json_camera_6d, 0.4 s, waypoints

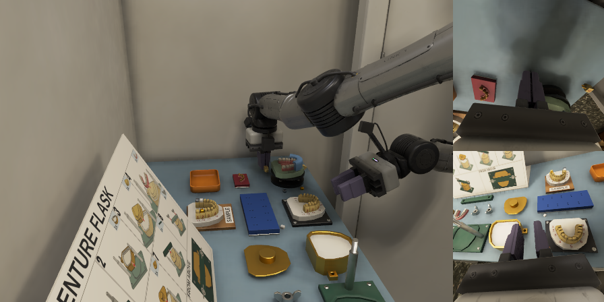R 243 78 812, -90 42 -6, -22 -34 91, 21. L 107 35 1117, 1 92 39, 98 -9 18, 1. Base. Camera 501, -1 -92 -39
{"right": {"position": [0.243, 0.078, 0.812], "rotation": [-0.364, -0.840, -0.403, -0.224, -0.341, 0.913], "gripper": 0.021}, "left": {"position": [0.107, 0.035, 1.117], "rotation": [-0.196, -0.381, 0.903, 0.981, -0.085, 0.176], "gripper": 0.001}, "base": [0.000, 0.000, 0.000]}

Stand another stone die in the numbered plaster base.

{"right": {"position": [0.243, 0.078, 0.812], "rotation": [-0.364, -0.840, -0.403, -0.224, -0.341, 0.913], "gripper": 0.021}, "left": {"position": [0.106, -0.008, 1.098], "rotation": [-0.197, -0.381, 0.903, 0.980, -0.086, 0.177], "gripper": 0.000}, "base": [0.000, 0.000, 0.001]}
